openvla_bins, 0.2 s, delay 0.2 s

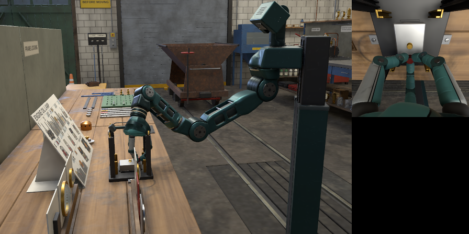R -144 154 1334, 0 98 22, 36 -21 91, 8, tips 0 -13 151, 10 6 151, -11 6 151. Base. Camera 517, -1 -97 -23

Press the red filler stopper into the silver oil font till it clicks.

128 127 128 128 128 128 50 128 128 128 128 128 128 128 128 128 128 128 128
